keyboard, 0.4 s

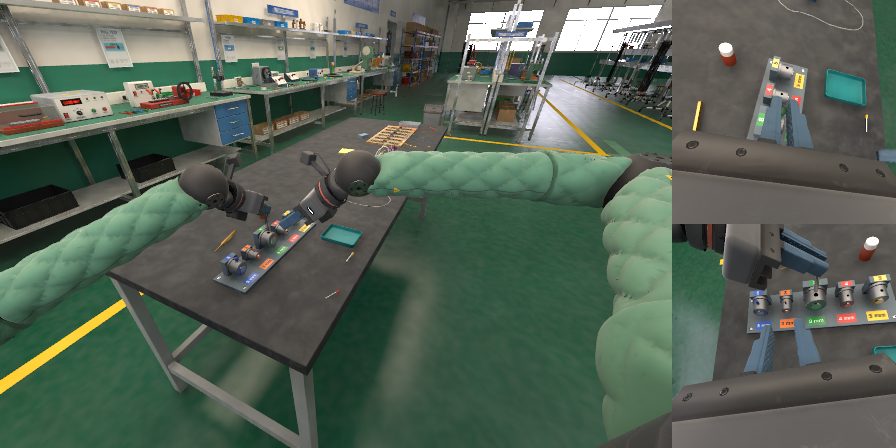R -109 334 549, -73 64 24, 31 0 95, 25. L -190 355 641, 31 62 72, 92 0 -40, 8. Camera 493, 0 53 85, 100 0 0

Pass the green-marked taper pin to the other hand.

L> f6 x8
